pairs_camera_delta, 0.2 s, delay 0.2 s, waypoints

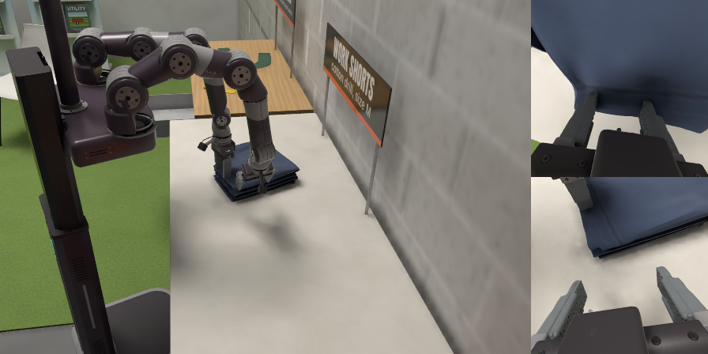R -42 14 1687, -15 41 90, 93 -25 27, 94. L -161 -27 1864, -2 84 55, 50 48 -72, 57. Base. Camera 1857, 2 -84 -54

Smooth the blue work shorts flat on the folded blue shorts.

R: position x=+1 y=+0 z=+0 rotation rx=-0.6 ry=-0.1 rz=-0.4 | L: position x=-4 y=+1 z=+5 rotation rx=-0.3 ry=-0.1 rz=+0.8 grip=+7 | base forward=+0 left=+0 turn_left=+0.0
